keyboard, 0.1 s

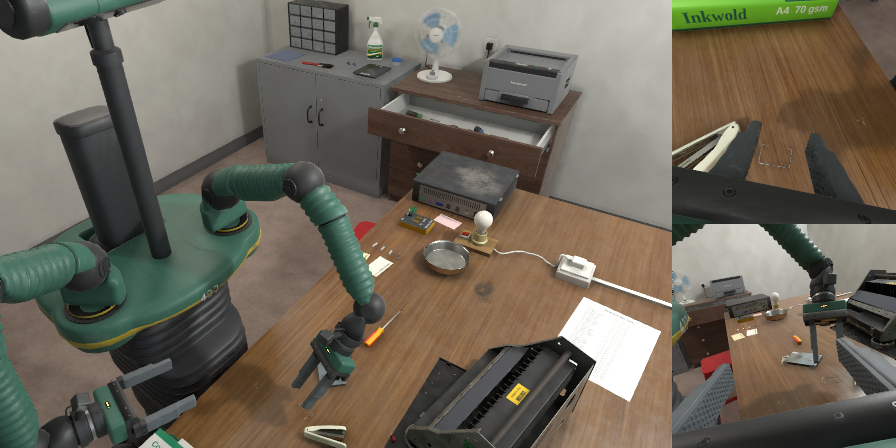R -328 830 608, 78 12 61, 62 -7 -78, 110. L -82 967 681, -58 76 -29, -46 0 89, 49. Base. Camera 1785, 0 58 81, 100 1 0

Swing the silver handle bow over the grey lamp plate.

L> a2 f9 s1
